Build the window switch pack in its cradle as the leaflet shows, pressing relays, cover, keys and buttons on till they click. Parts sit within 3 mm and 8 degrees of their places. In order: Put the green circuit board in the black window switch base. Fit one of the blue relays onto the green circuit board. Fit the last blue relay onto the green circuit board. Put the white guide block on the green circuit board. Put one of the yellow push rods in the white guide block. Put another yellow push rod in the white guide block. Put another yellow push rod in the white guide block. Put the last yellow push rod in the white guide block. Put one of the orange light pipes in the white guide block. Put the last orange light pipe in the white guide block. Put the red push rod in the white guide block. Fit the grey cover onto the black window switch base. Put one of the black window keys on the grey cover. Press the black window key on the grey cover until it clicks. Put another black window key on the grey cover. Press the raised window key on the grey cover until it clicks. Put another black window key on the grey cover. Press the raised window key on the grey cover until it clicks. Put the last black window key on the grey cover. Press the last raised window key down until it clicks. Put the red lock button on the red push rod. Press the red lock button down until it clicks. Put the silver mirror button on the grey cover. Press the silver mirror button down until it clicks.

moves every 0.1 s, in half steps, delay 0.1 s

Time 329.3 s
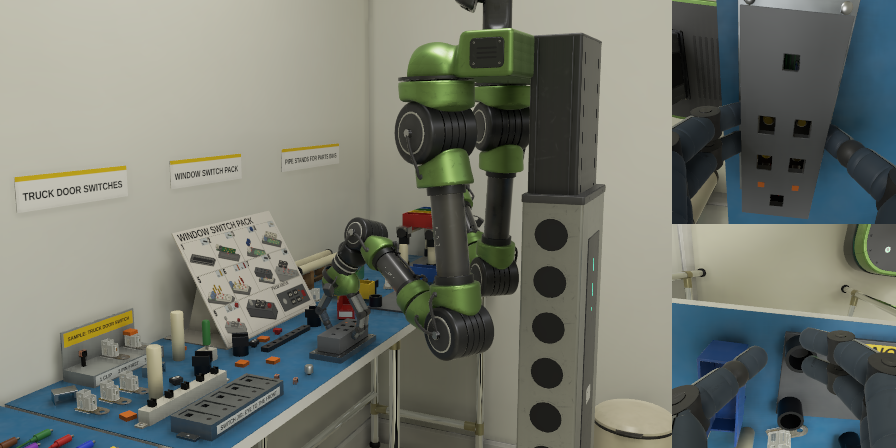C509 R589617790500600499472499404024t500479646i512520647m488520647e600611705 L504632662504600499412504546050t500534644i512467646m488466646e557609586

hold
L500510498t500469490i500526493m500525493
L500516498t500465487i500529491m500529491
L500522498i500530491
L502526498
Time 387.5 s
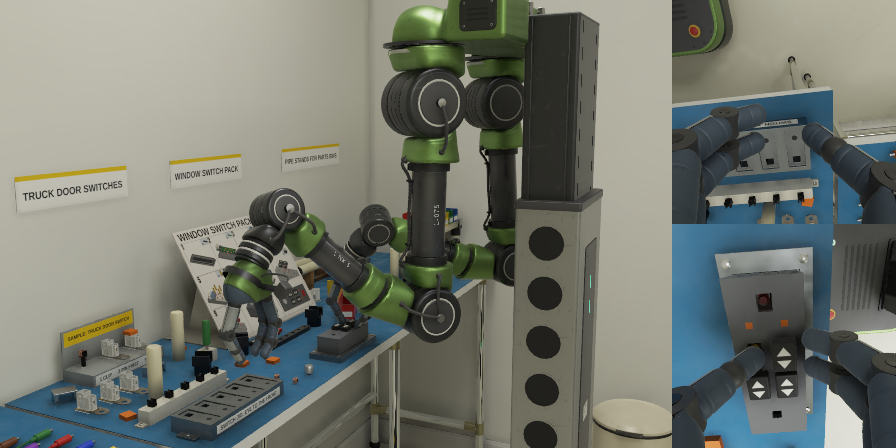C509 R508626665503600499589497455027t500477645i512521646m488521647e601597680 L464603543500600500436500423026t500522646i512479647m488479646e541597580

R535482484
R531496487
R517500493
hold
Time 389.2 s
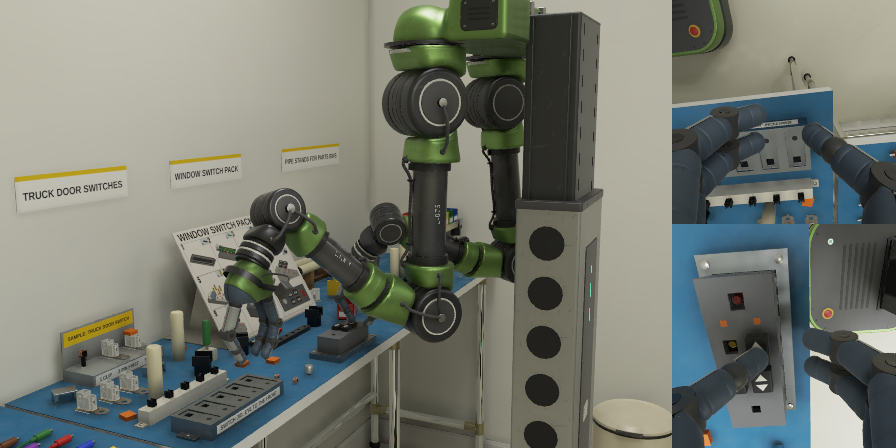C509 R513625662500600500589500455025t500480644i512521646m488522647e605596682 L464603543500600500436500423026t500522646i512479647m488479646e541597581

Rt500494503
Rt500494504
Rt500493504
R504516499
R500496500499500496500t500492504
R489474502500500498500
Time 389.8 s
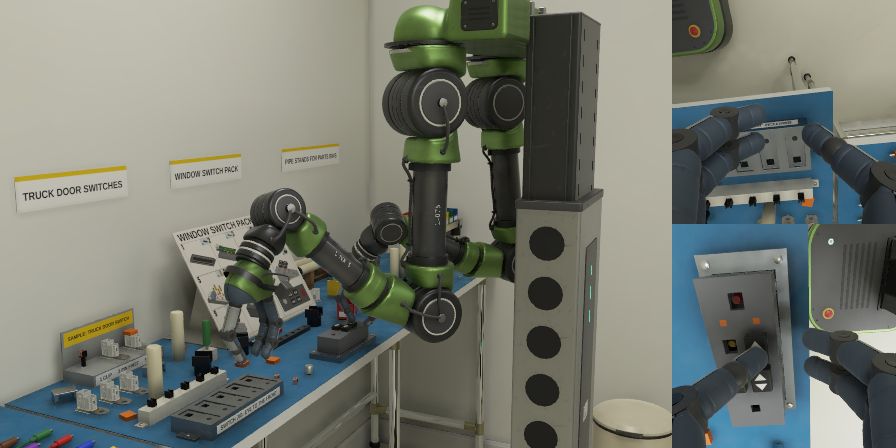C509 R513624662500600500589500455026t500479645i512521646m488522647e605596682 L464603543500600500436500423026t500522646i512479647m488479646e541597581

R465464504500498500500t500492503
R438466506500494500500t500500499
R412482507498492498500t500504497
R395498509498492498500
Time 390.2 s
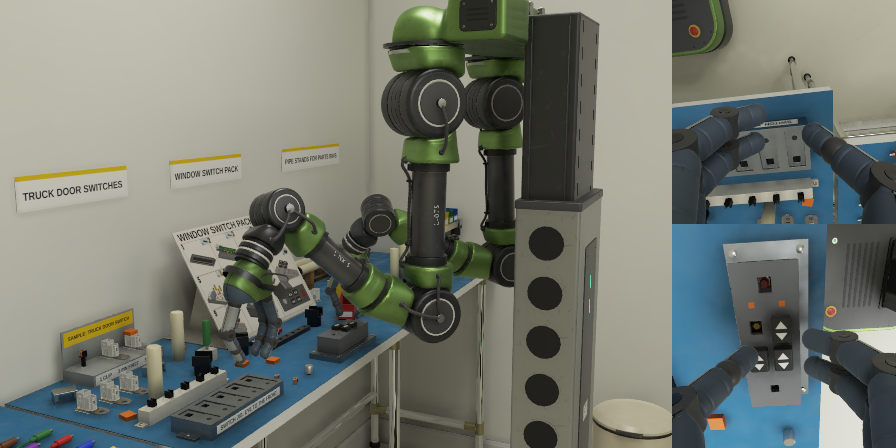C509 R506619663501600500590499457032t500473648i512521646m488522647e599597680 L464603543500600500436500423026t500522646i512479647m488479646e541598580

R387512511498492498500
R385522511499490496500
R387528511499490496500t500501500
R389532512498490498500
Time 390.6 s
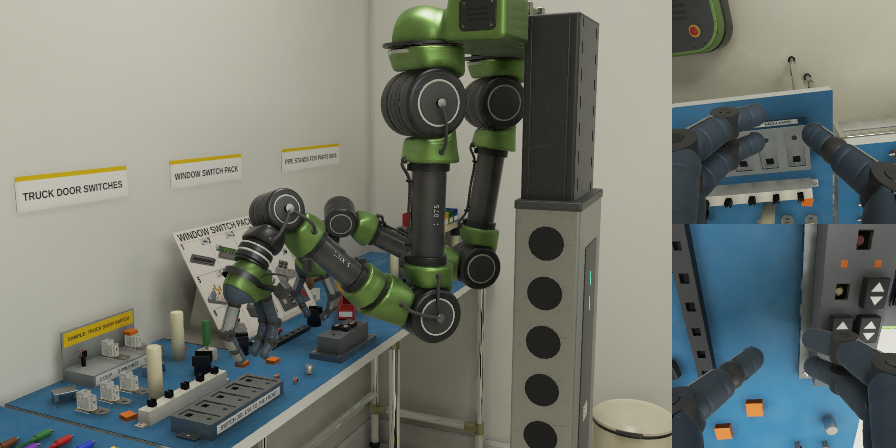C509 R485622665504600499592496462028t500476645i512521646m488522647e581597675 L464603543500600500436500423026t500522646i512479647m488479646e541597580

R391534510498490500500
R391534510498490500500
R395532509500490500500
R403530510500492500500
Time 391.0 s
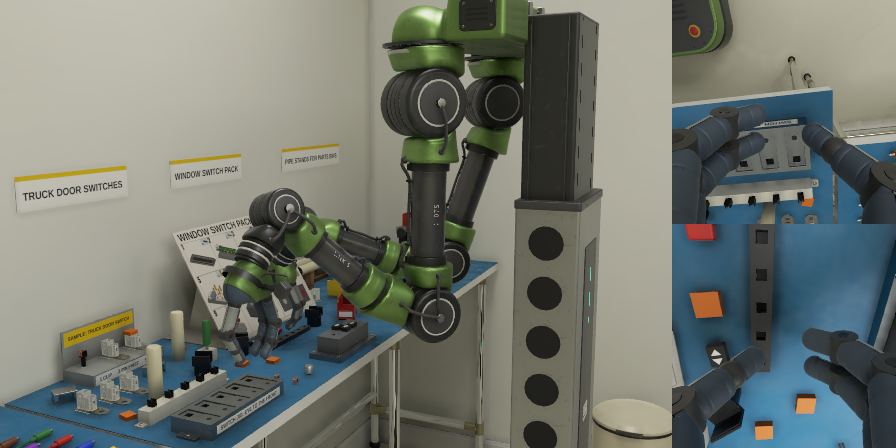C509 R465628667506600498594494468028t500477645i512521646m488522647e563593673 L464603543500600500436500423026t500522646i512479647m488479646e541597580

R426524508500494500500
R448518506500496500500
R473510502
R490502500500498502500
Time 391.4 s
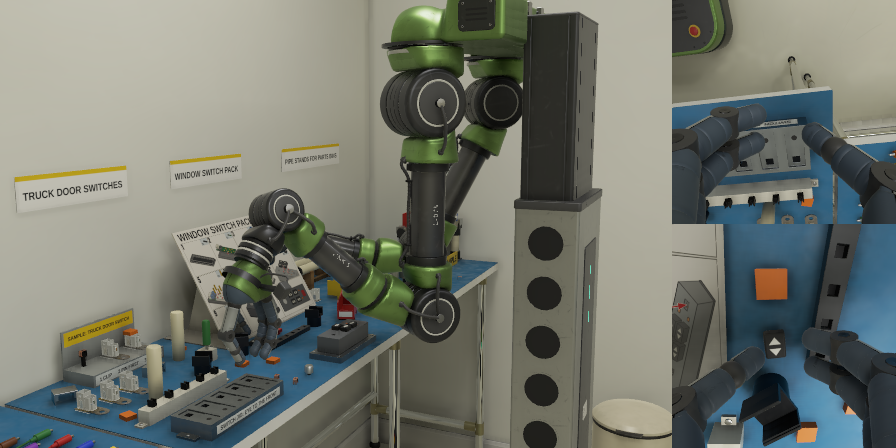C509 R452632668508600499596492471028t500477645i512521646m488522647e550588673 L464603543500600500436500423026t500522646i512479647m488479646e541597581

R500498500
hold
hold
R502510498500504500500
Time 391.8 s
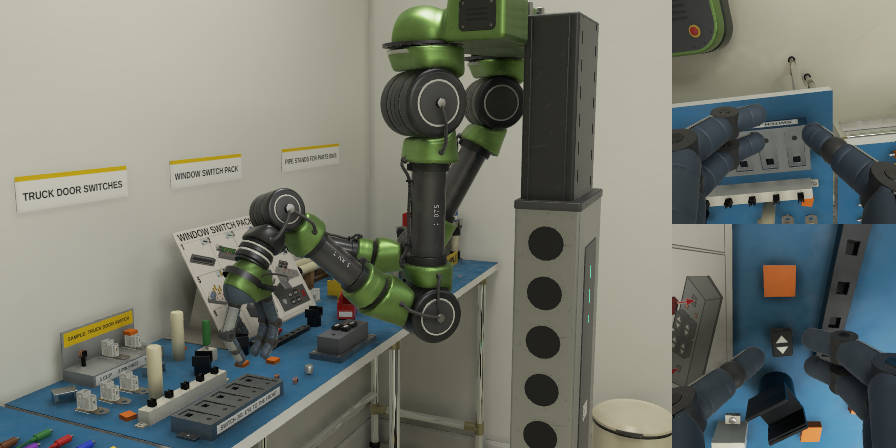C509 R451633668507600499596493472028t500477645i512521646m488522647e549587673 L464603543500600500436500423026t500522646i512479647m488479646e541597581

R502520498498506500500t500504499i500498500m500497499
R502528498t500502500i500499500m500499500
R502526500t500503500i500498500m500498500
Rt500499500i500501500m500501500
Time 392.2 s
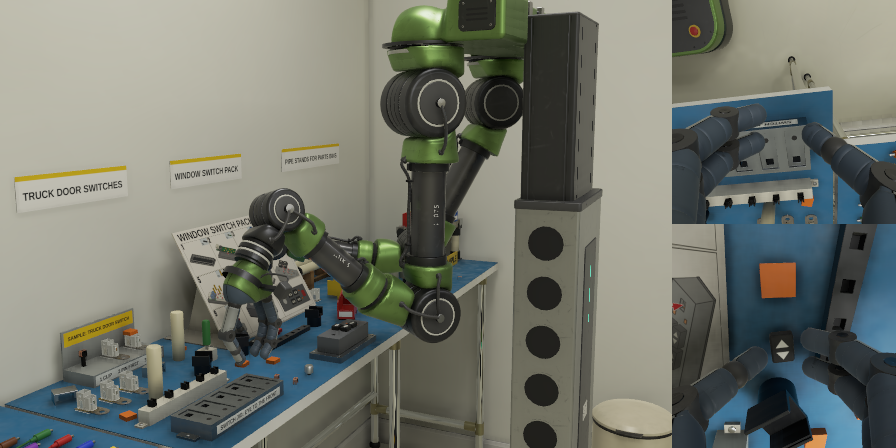C509 R451636667507600498595492470024t500479645i512520646m488520646e549587673 L464603543500600500436500423026t500522646i512479647m488479646e541597581

R502506500t500499500i500500501m500500501
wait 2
Rm500499500
Rt500503500i500495499m500494499
Rt500504500i500494499m500493499
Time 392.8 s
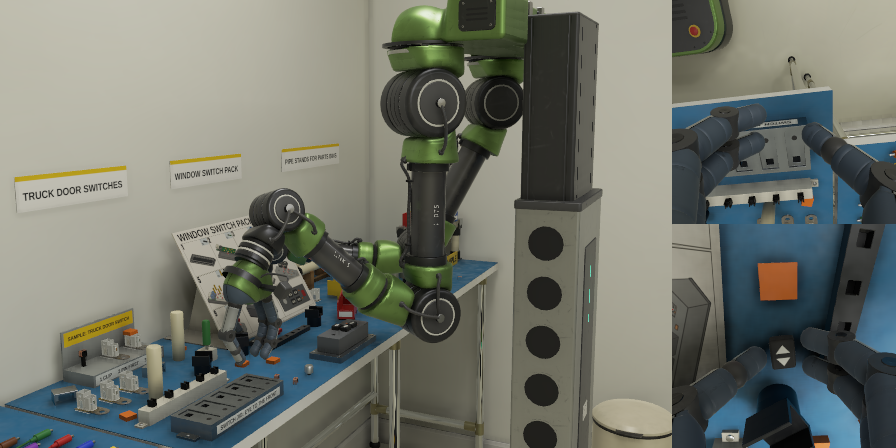C509 R451638667507600498595493470025t500479645i512520647m488521647e550588673 L464603543500600500436500423026t500522646i512479647m488479646e541597581

Rt500504500i500494499
Rt500504500i500495500m500495500
Rt500499500i500496500m500495500
Rt500502499i500499499m500499499
